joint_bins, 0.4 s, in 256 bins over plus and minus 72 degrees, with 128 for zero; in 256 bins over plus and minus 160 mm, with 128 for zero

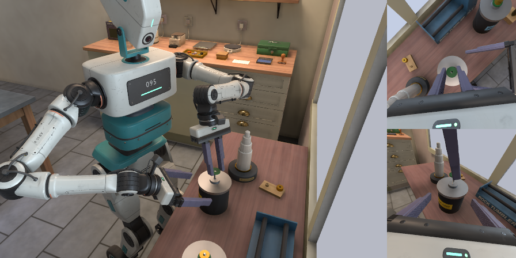R joints 47 63 -67 118 -78 29 -40, 446 -76 114, 30 82 -48, 94 -35 -2, 128. L joints 83 14 -74 100 -111 99 66, 473 -11 173, 28 -8 -96, -27 -96 0, 34. Torso joints 352. Base. Camera 888 -587 779, -57 63 -53, 74 67 0

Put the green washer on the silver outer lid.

128 128 128 128 128 128 128 254 127 128 128 128 127 127 128 58 128 128 128 128
